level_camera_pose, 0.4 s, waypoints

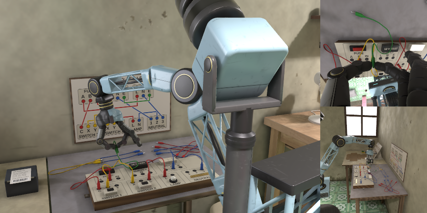R -190 543 1268, 21 98 -8, 92 -17 35, 4, tips 0 -16 159, 30 94 176, 0 11 161, -30 94 177. Camera 1519, 0 27 96, 100 0 0
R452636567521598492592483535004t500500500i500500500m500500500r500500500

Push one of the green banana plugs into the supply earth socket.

R474636565510599494593493535000t500515490m500477484
